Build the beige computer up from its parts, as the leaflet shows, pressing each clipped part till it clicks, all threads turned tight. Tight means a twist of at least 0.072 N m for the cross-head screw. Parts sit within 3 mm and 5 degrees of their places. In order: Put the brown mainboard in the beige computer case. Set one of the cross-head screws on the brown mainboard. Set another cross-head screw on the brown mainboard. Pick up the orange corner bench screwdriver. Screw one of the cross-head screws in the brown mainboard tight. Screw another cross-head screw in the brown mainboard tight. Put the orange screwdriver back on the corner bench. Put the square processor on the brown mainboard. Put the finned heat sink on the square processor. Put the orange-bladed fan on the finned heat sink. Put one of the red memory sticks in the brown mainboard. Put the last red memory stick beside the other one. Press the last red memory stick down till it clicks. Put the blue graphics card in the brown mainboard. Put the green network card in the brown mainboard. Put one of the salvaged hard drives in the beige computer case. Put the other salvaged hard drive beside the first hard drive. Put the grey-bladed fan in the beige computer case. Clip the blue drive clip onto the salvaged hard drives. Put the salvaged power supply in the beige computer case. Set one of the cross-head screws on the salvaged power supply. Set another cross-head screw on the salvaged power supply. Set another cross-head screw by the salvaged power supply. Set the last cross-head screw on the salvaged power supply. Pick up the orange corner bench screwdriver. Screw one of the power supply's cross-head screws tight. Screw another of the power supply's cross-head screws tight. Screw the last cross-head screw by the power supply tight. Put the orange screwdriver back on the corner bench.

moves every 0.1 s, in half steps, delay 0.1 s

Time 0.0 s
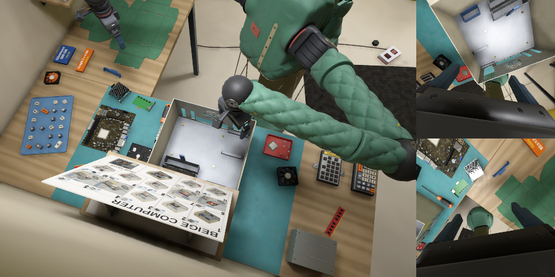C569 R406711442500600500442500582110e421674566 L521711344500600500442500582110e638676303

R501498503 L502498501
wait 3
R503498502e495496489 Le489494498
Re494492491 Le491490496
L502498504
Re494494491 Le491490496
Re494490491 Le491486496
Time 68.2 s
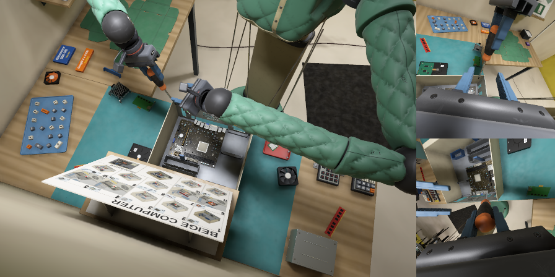C569 R456698381534593483408536515032e385622505 L476697366438559551553485583050e623649289

R548530450470400526500 L595540427490490472500e578478507
R550530452472398524500 L597538428489492473500e574476509
R549528453474400524500 L595536431491492474500e567480512
R547528452477400523500 L594536429491490474500e568486514
R545528451478400521500 L593538427489490473500e560486514
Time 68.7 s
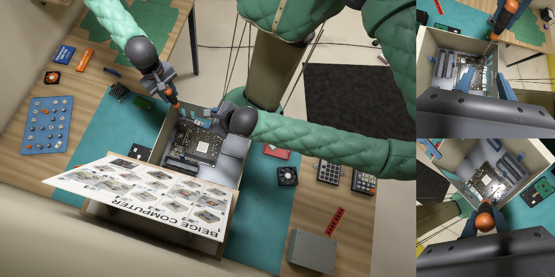C569 R468706367526596487431509428032e386624480 L500707347450576541542480589050e646642291

R547532452479398520500 L594540426489490473500e555486515
R545528451479398520500e526510397 L593536427489488473500e550484515
R545528451482398519500e531508398 L592536429488488475500
R545528451485394519500e536508397 L593534427485488475500
R546530454486394517500e537514402 L593536427485488475500e544496518
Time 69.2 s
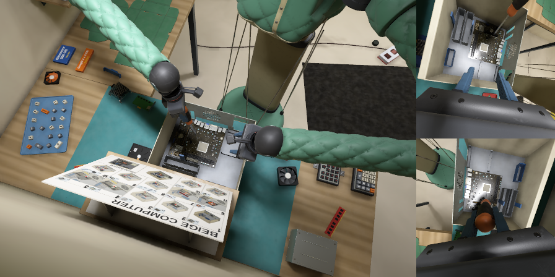C569 R480715353518598492518489402032e392626454 L525718327465589528528481594050e665638297

R543528454487396515500e539512410 L592536429485486475500e541496518
R541526453490396515500e544510407 L591532426484486477500e536492517
R545534455493394514500e548518407 L593538427484486477500e536498517
R546528454494394513500e552516409 L593534427485486475500e529498515
R544528453495394511500e553512415 L593534427485486475500e529500515
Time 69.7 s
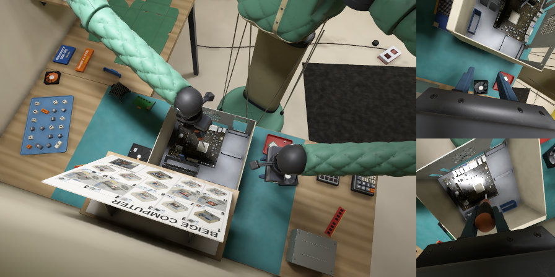C569 R492724340509600497592490461032e402627430 L550728307482598513513489599050e679636303

R544528453496396509500e557514416 L588532431486488478500e521500512
R545530451498392511500e562516416 L581530437487488479500
R538530458499408509500e555522429 L564520452490492483500
R527534470498430506500e545522444 L541512472492494490500
R517530482499454504500e532524464 L518502488494496494500
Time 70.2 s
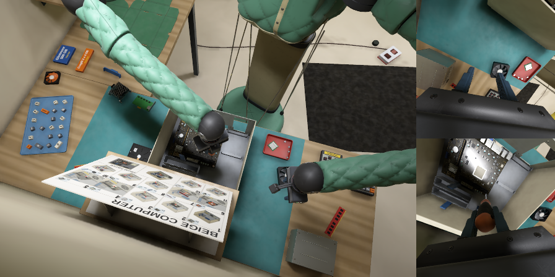C569 R503733327501600501588499548032e416630410 L570736290498600502502498600050e688636308

R509520494499474502500e522522471
R504508498499488502500 L498496503
R502500501500496500500
R501494503
R501496503500500500500
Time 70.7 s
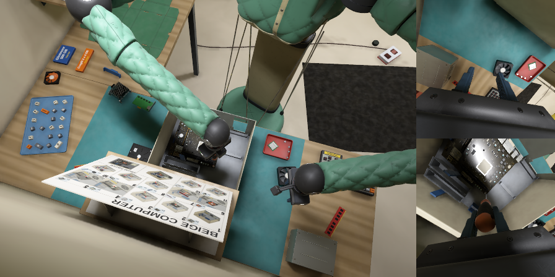C569 R505737325500600501578500563032e420632405 L572736289500600500500500600050e689637309

hold
hold
hold
R496498507 L497496505
R493498507 L494496506
hold
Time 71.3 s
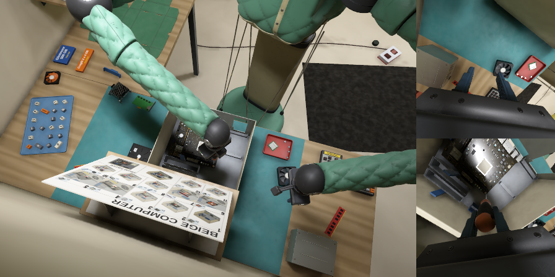C569 R505737325499600501578500563032e420632405 L572737289500600500500500600050e689637309

hold
hold
R504508501499500502500
R507520497
R506520499
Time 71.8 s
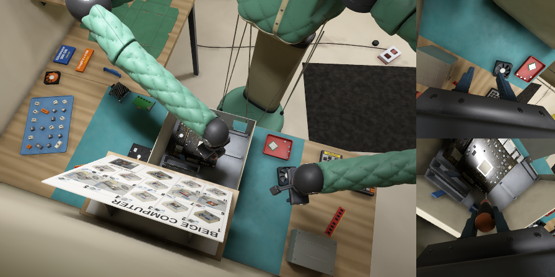C569 R505738325499600500578500562032e420632405 L571737289500600500500500600050e688637308

R502512501
R498506503
R498506503500508500500
R498504503500546500500
R498502503500590500500e506520494
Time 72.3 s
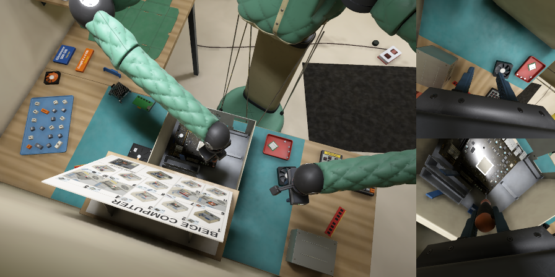C569 R505742325499600500579501561032e421635404 L571737289500600500500500600050e688637308

R498502503500612500500
R497502505500618500500e505524496
R497502505500616500500
R495500504501616498500e499520502
R497500505500616500500
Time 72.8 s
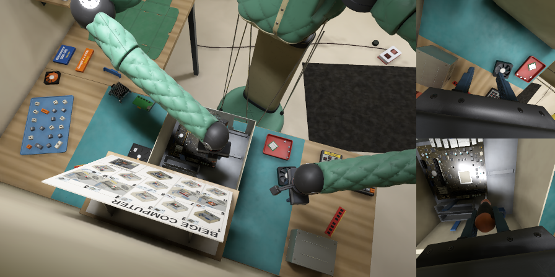C569 R505742325499600501596501473032e420638405 L571737289500600500500500600050e688637308

R498500506500616500500
R500500507500614500500e502524501
R498500506500610500500
R500500507500610500500
R500500507500610500500e502526501
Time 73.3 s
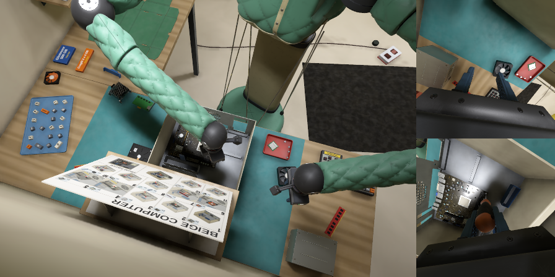C569 R504742325501600501525501403032e418642407 L571736289500600500500500600050e688637308

R500500507500612500500
R501500506500610500500e502522501
R501500506500610500500
R501500506500612500500e507528497
R504500505500612500500
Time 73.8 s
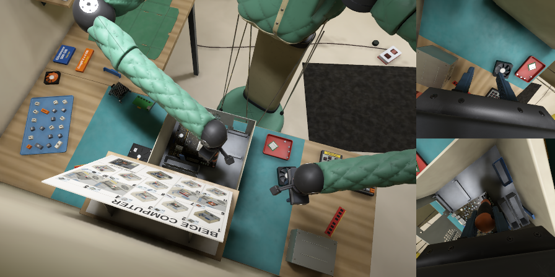C569 R504742326501600500432501427032e417646410 L571737289500600500500500600050e688637308

R502500504500612500500e507528497
R502500504500612500500
R502500504500612500500e506528499
R503500502500610500500
R502500501500612500500e509532497
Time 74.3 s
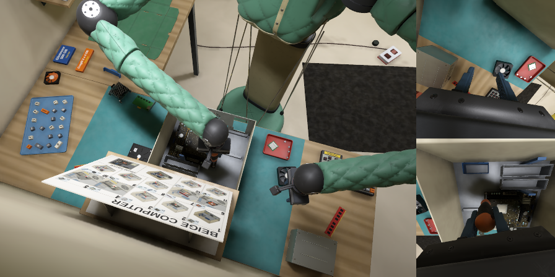C569 R505742326500600498402501518032e416652411 L571737289500600500500500600050e688637308

R502500501500612500500
R500500500500612500500e512536496
R500500500500614500500
R500500500498614499500e510534500
R499500502500618500500
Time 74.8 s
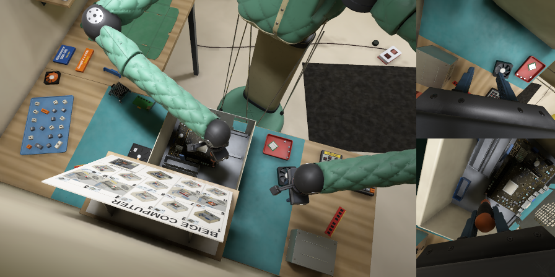C569 R506742326499600499464501593032e417660412 L571737289500600500500500600050e688637308

R497500501500610500500e510534500
R499500502500574500500
R499500502500530500500
hold
hold
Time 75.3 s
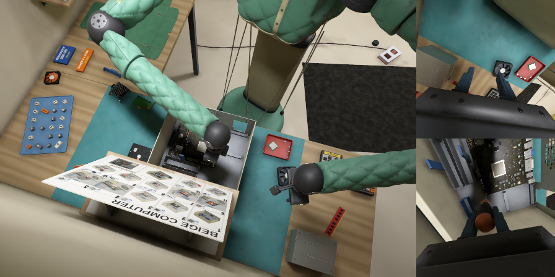C569 R506742325499600500538501593032e418665413 L571737289500600500500500600050e688637308

R499494504500488500500
R501488506500470500500
R501486506500436500500
R501490506500404500500e502470487
R501494506500390500500e503466485
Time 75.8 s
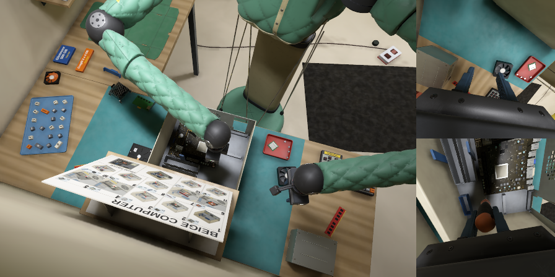C569 R506741325499600500515501599032e418663413 L571737289500600500500500600050e688637308

R500494507500388500500
R500496507500388500500e505480489
R498498506500388500500
R497496505500386500500e502474489
R497496505500386500500
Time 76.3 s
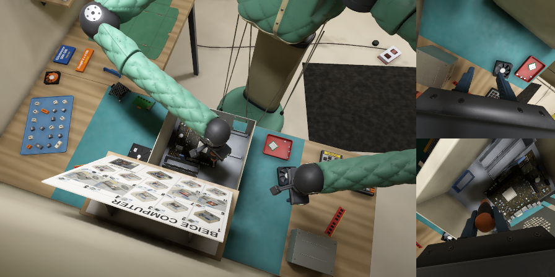C569 R506741326500600499424501564032e417655412 L571736289500600500500500600050e688637308

R497496505500388500500e505480489
R497496505500386500500
R496496502500388500500e508486488
R496496502500388500500
R496496502500392500500e509484487
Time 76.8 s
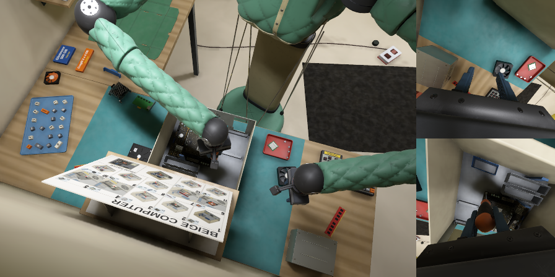C569 R505741326501600499406501467032e416649411 L571737289500600500500500600050e688637308

R498498503500392500500
R497496501500388500500e510484485
R497496501500388500500
R498496499500386500500e514490483
R500496500500386500500
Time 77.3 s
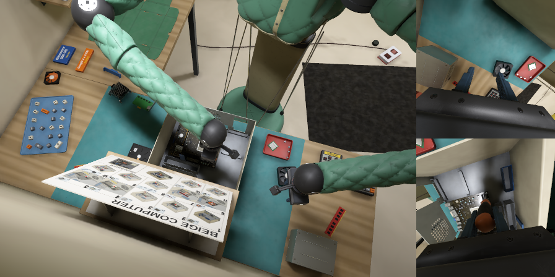C569 R504741326501600501477501403032e417643409 L571737289500600500500500600050e688637309

R500496500500386500500e513492485
R500498500500388500500
R501496498498384499500e513490485
R502496501498386499500
R502496501500388500500e513490485
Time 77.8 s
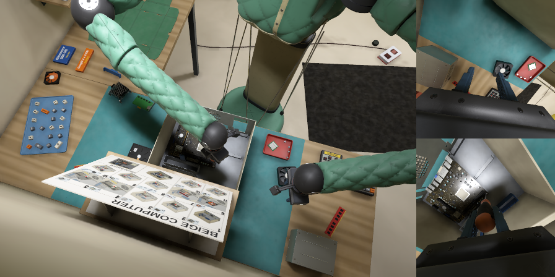C569 R504741325500600502572501430032e419640407 L571737289500600500500500600050e688637308

R503496502500418500500 Le490502493
R502496501500462500500
hold
hold
R498496503497500501500
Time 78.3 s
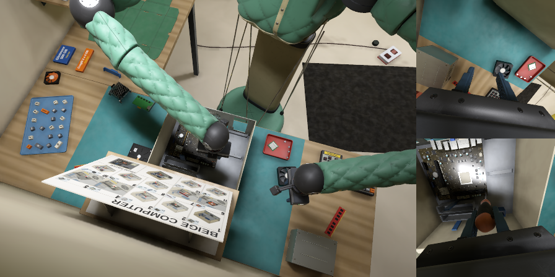C569 R505741325499600502598501481032e420637405 L571737289500600500500500600050e688637308

R498498503494500501500
R499504504
R499506504500508500500
R499506504500546500500
R499506504500586500500
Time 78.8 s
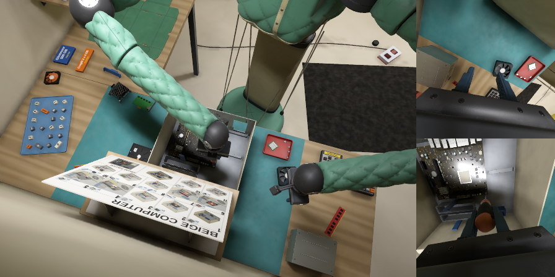C569 R504741325499600499598501479032e420637405 L571736289500600500500500600050e688637308

R498506506500608500500
R498506506498612499500e502532501
R500506507498612499500e503526499
R501506506498612499500
R501506506498614499500e501530503
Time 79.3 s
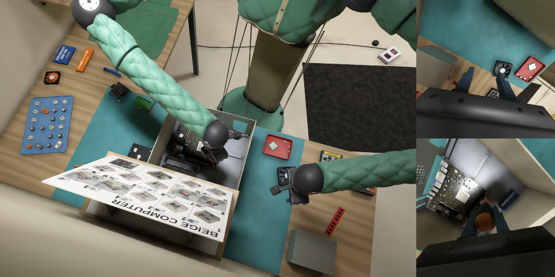C569 R504742325498600500545501411032e419641407 L571737289500600500500500600050e688637308

R501506506498612499500
R501506506498614499500e499530504
R501506506498614499500
R501506506498614499500e503534502
R501506506498614499500
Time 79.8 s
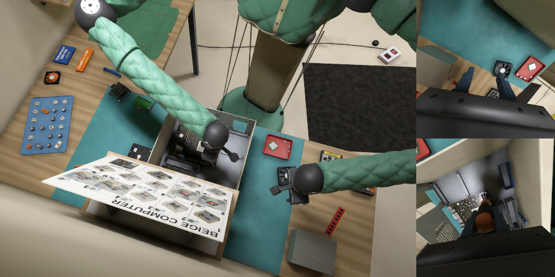C569 R505742326499600502448501414032e418646408 L571737289500600500500500600050e688637308

R502506504498612499500e503532502
R502506504497614501500
R503508502499614502500
R501508503498612499500e506536502
R501508503498614499500e505534503
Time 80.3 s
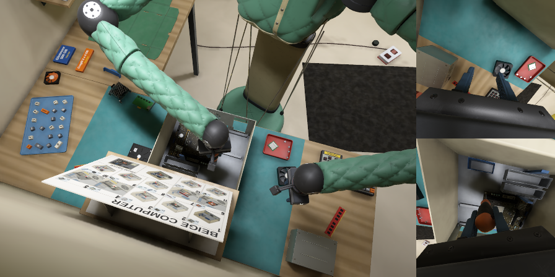C569 R505742326500600501400500499032e417653411 L571737289500600500500500600050e688637308

R501508503498614499500e505534503
R502508501499612502500
R499506502500612500500
R499508502500614500500e509544504
R499508502499616502500e507536504
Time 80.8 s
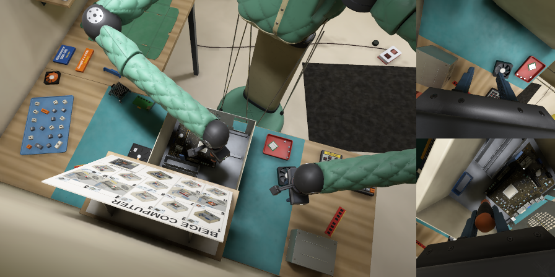C569 R506742325501600500447500585032e417660413 L571737289500600500500500600050e688637308

R499508502499618502500e511540502
R498508503500612500500e511540502
R498508503500572500500e509530501
hold
hold
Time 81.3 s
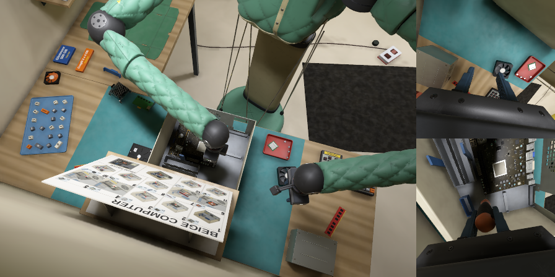C569 R505742325500600499536501593032e418667415 L571737289500600500500500600050e688637308

hold
R499500504500490500500
R499494504500472500500
R499492504500436500500
R500492507500406500500e503470485
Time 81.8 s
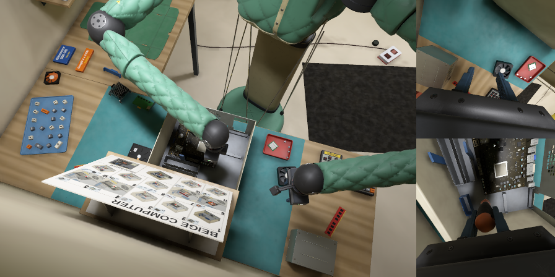C569 R505741325500600499524501597032e417667415 L571737289500600500500500600050e688637308

R502494508500390500500e504468483
R500494507500388500500
R500496507500384500500e505476486
R498496506500388500500
R498496503500424500500
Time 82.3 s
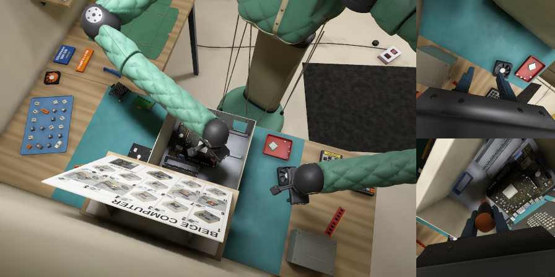C569 R506741326501600499431501572032e417659413 L571737289500600500500500600050e688637309

R499498502500466500500
hold
hold
R499498504
R499500504499500502500
R499504504
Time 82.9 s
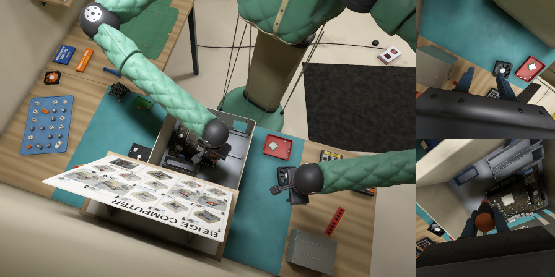C569 R505741326501600500415501553032e417657412 L571737289500600500500500600050e688637308

R501506503500506500500
R501506503498540499500e509514494
R502504501500574500500
R502502501500592500500
R502502501498598499500e509536501
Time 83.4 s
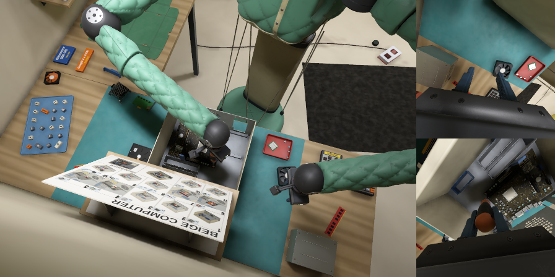C569 R506742326499600499439500579032e417658412 L571736289500600500500500600050e688637308

R501500503498596499500
R499500502499596497500e509534501
R499500502498594499500
R499500502498590499500
R501500503498558499500
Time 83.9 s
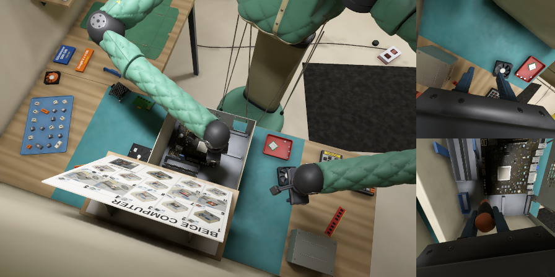C569 R506742325499600500521501598032e418666414 L571737289500600500500500600050e688637308

hold
R501500503
hold
R501500503500498500500
R501494503500488500500e508494488
R501488503498472499500
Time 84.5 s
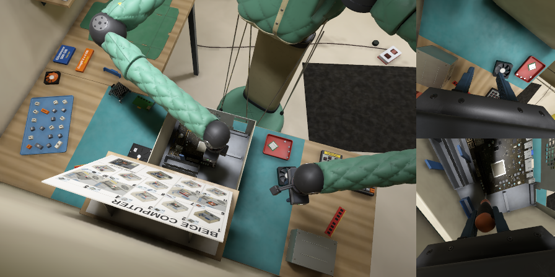C569 R505742325499600500538501593032e418669415 L571737289500600500500500600050e688637308

R499486504498438499500e502478489
R500490507500406500500e502472487
R500494507500390500500e504470483
R501496506500386500500
R499496504500386500500e505474486
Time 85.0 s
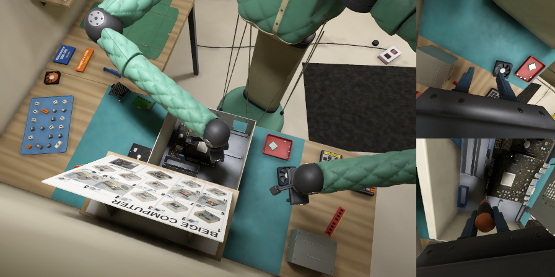C569 R506741326500600499476501597032e417662413 L571737289500600500500500600050e688637308

R499496504500386500500
R497496505500386500500
R497498505500388500500e507478486
R497496505500386500500
R497496505500386500500
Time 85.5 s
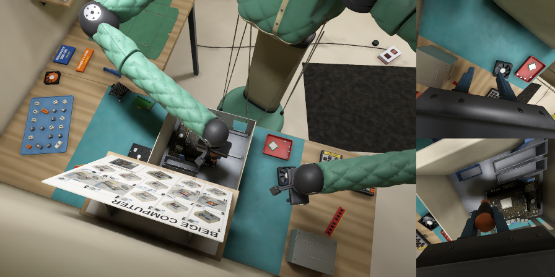C569 R505741326501600499404501529032e416654412 L571737289500600500500500600050e688637308

R498496503499386502500e511484483
R496496502499388502500
R499496502500386500500e512480482
R499498502500384500500
R497496501500384500500
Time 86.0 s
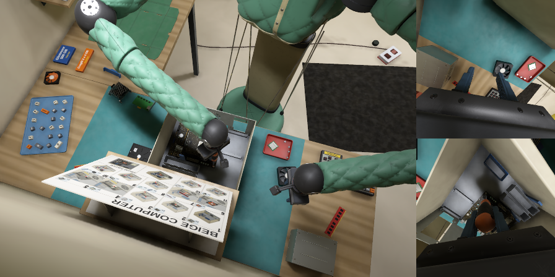C569 R505741326501600500427501432032e417648410 L571737289500600500500500600050e688637308

R498498503500386500500e510484485
R499496502500386500500
R500494500499384502500
R500496500499388502500e512492486
R500496500500386500500
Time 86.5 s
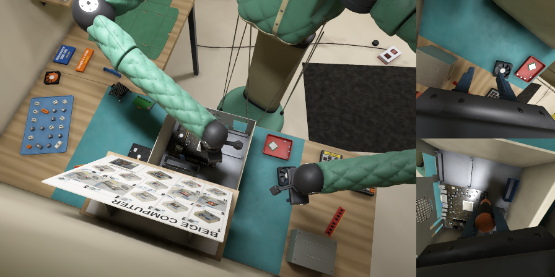C569 R504741325500600501521501402032e418643408 L571737289500600500500500600050e688637309

R500496500500384500500e513486485
R502498501500384500500
R502496501500390500500
R502498504500428500500
R501496503500470500500
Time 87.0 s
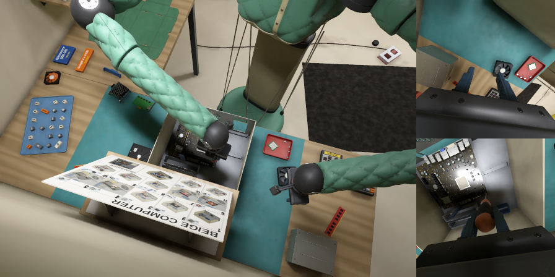C569 R505741325499600501595501468032e420639406 L571737289500600500500500600050e688637308

hold
hold
R499498504
R499500504497500501500
R501504503e508506491
R501508503500508500500e508508491
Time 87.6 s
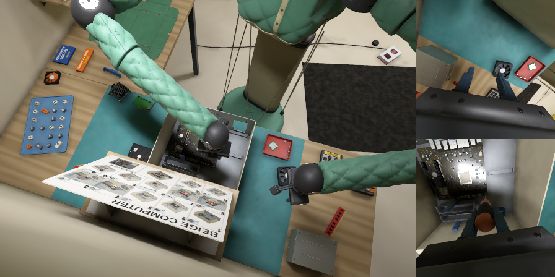C569 R505741325499600500598501481032e419639406 L571737289500600500500500600050e688637308

R498506503500546500500e506516494
R498502503497586501500
R497502505497606501500e503526499
R497502505499610502500
R497502505500612500500e502528501
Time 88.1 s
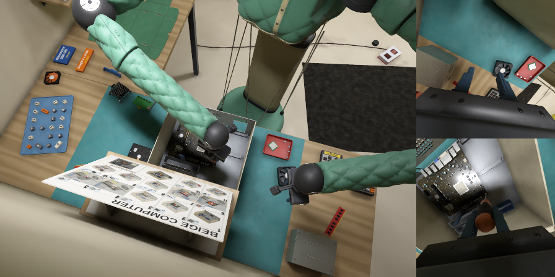C569 R505742325499600500576501435032e419641406 L571737289500600500500500600050e688637308

R498502506500612500500
R498502506500610500500e503524499
R501502506500614500500
R501502506500612500500
R501502506500612500500e504530501
